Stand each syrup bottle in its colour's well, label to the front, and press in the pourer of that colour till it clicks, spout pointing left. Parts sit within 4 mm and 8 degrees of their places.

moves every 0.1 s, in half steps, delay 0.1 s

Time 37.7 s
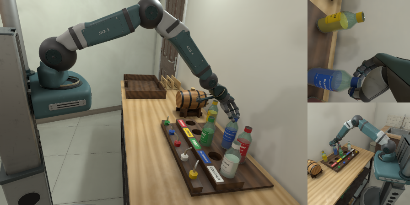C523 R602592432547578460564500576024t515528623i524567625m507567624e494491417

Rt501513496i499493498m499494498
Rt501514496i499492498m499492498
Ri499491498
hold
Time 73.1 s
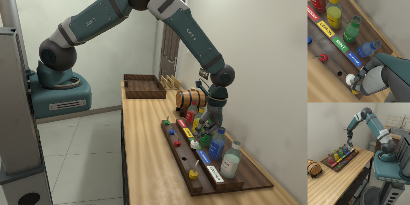C523 R550589389444580479575560527000t515539624i517556625m506545563e487479396

R556418483499398502500
R563428486499400502500
R569442488500402500500
R572460487500406500500
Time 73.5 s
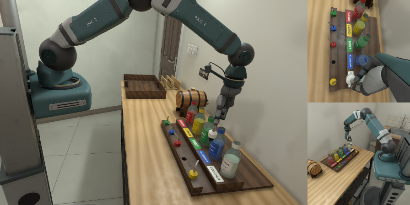C523 R563572385472580447538560570000t515539625i517556625m506545562e488479397

R573480488500416500500
R568492490500428500500
R550500494500448500500
R529502496500470500500
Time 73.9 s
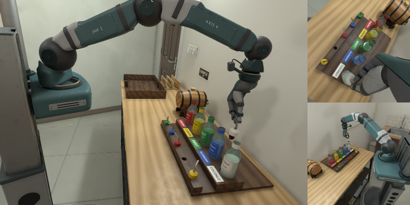C523 R579568382504580440495560580000t515539625i517556625m506545562e494489398

hold
hold
R500500500500500500500
hold
